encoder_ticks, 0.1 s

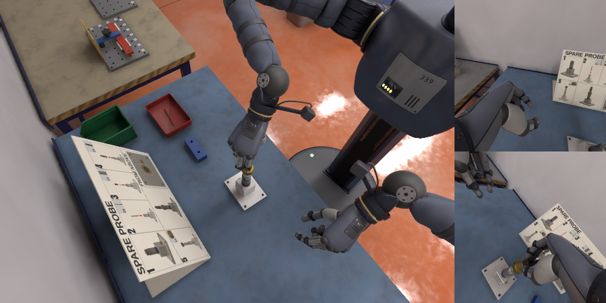R joints 113 51 -114 124 62 -57 66, 508 -147 1038, 3 0 -100, 95 30 3, 12, tips 15 34 124, 24 61 125, 6 61 125, -10 43 56, -22 42 51. L joints 82 46 -84 126 -142 72 -57, 535 67 1054, 24 -56 -79, -92 -40 0, 13, tips 15 -27 124, 15 -67 126, 7 -43 74, -10 -40 66, -21 -39 60. Torso joints 717. Base. Camera 768 80 1723, -30 -37 -88, -76 65 -1
3329,2625,750,3455,2757,1405,2801,12,15,34,124,24,61,125,6,61,125,-10,43,56,-22,42,51,2976,2568,1089,3481,432,2872,1398,13,15,-27,124,15,-67,126,7,-43,74,-10,-40,66,-21,-39,60,717,0,0,2048

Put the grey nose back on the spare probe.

3326,2626,749,3456,2751,1406,2803,0,17,49,119,22,53,122,6,54,122,-10,42,56,-21,41,51,2976,2568,1089,3482,432,2872,1398,13,15,-28,124,15,-67,126,7,-43,75,-10,-40,66,-21,-39,60,718,0,0,2048
